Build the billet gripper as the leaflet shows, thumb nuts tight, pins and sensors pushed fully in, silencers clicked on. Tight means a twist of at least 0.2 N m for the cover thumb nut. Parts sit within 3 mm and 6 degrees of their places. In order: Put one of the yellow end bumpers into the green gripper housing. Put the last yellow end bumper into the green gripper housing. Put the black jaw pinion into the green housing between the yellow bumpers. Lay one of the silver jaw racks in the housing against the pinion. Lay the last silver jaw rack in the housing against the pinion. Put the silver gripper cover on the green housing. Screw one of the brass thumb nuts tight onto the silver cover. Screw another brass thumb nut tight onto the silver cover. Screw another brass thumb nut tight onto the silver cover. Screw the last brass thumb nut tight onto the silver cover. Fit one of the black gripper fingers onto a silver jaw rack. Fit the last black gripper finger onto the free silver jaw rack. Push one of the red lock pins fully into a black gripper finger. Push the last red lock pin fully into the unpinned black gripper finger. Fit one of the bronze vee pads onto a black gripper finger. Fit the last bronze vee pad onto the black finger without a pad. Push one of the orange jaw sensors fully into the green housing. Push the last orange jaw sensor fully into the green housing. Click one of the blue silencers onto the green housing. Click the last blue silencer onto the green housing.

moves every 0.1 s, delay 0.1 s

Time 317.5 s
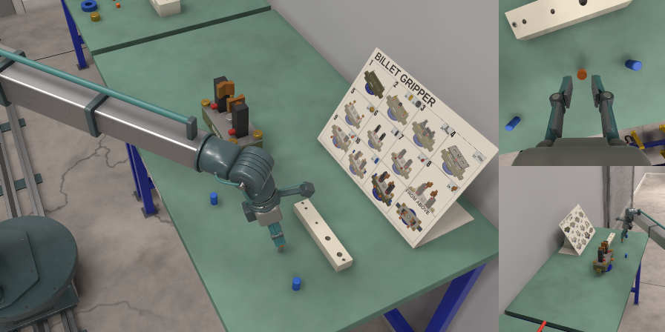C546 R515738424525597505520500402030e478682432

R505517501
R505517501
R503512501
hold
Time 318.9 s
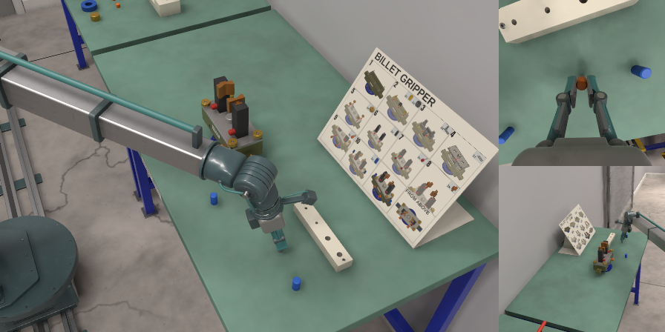C546 R517745425525597505520500402016e480688433

R495493506502505499500
R490488514506512497500
R483484524510519495500
R476481535515527493500
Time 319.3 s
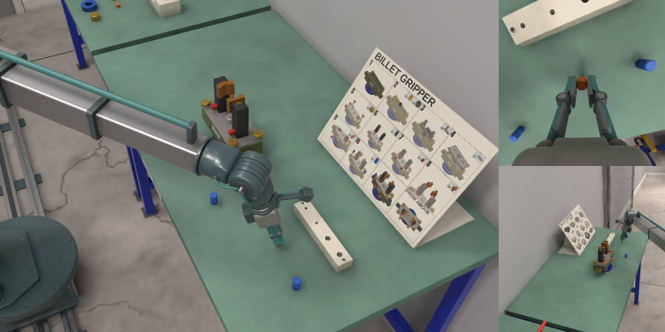C546 R515743427527596506514502401016e477686434

R471479542519533492500
R468479547523537492500
R467479548526538493500
R466480548529538494500
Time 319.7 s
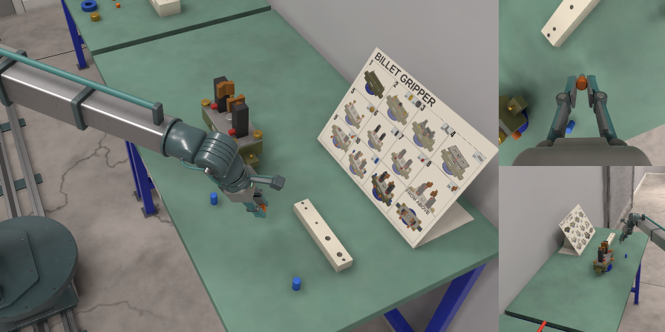C546 R506735441540591514477524406016e461683444

R466480548532537494500
R466480548535536495500
R466480548537535496500
R466479548539534498500
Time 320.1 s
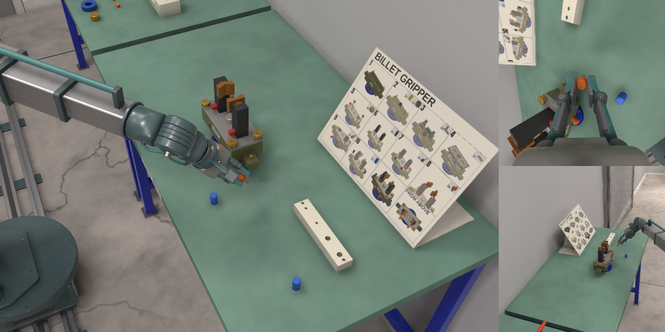C546 R492727461558578525440561448016e439682456

R466479548541533499500
R466479548544532501500
R467480548546531502500
R467480549548528504500
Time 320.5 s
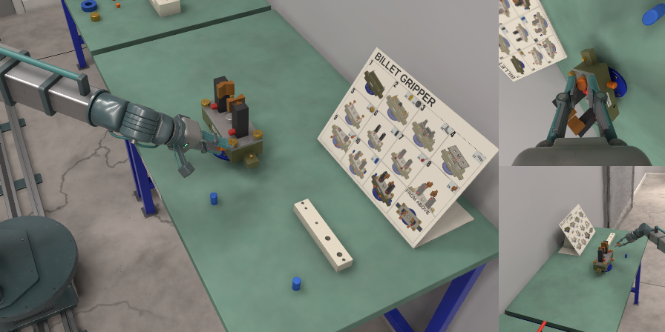C546 R482720476570563533432573503016e419683468

R466479549549526505500
R466479548550524507500
R466480547551522508500
R468485544549518509500
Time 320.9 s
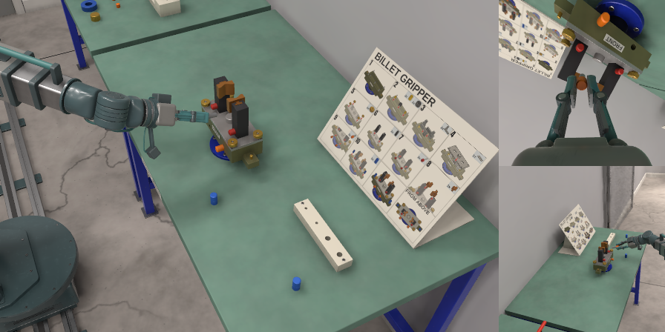C546 R468712496581542541443542571016e401685481

R471491539544514509500
R478505530534510507500
R485519520524506505500
R493533511513503503500
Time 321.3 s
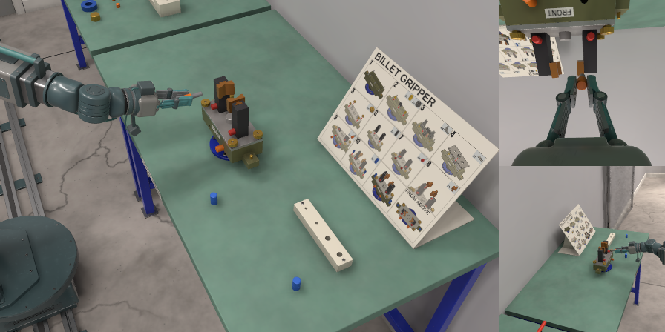C546 R458710510585527544455495589016e387689492

R497542504
R499547501501500501500
R500548500500500501500
R501547500
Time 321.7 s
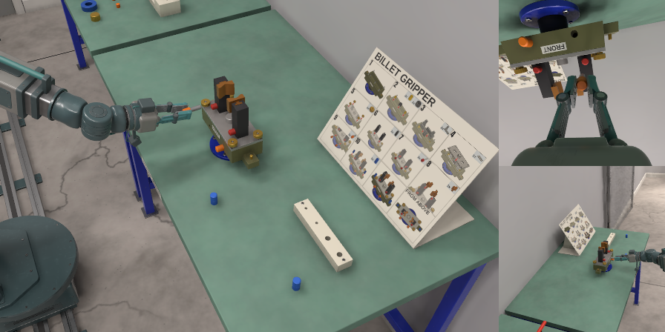C546 R457725512586525545457486589016e386702493

R502543501
R505535502
R507526503499500500500
R508516504
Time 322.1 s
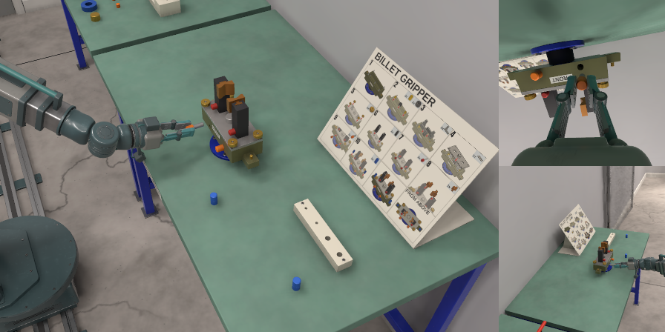C546 R459740512586525545457486589016e387715493

R506507504
R504502503
hold
hold
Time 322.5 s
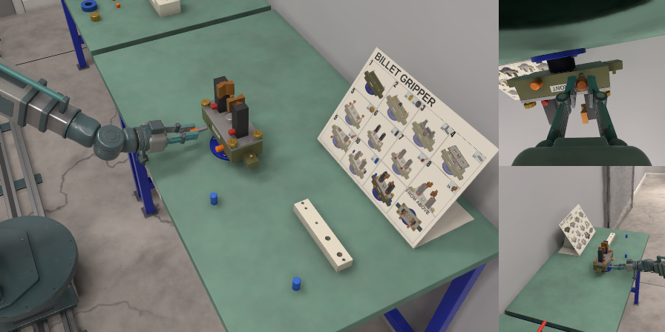C546 R461743513586525545457487589016e390718494

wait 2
R502500500
R504500501
R505500502
R506499503
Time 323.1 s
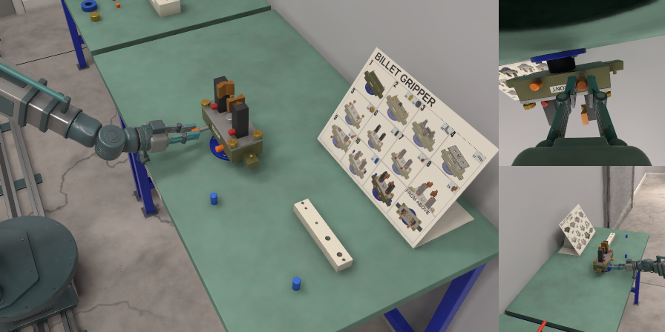C546 R462743513586525545457487589016e391718494

R506499503
R506500503
R506501503
R506500503
